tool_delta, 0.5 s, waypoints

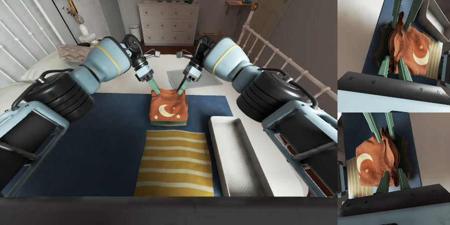R 53 361 421, -49 79 -36, -2 40 92, 24. L -54 357 419, 51 79 -34, 2 -40 -92, 24. Base. Head 0 52. Camera 1231, 0 78 62, 100 0 0

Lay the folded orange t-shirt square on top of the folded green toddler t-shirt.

R511521475473501487500 L512479476525500515500 B500500500
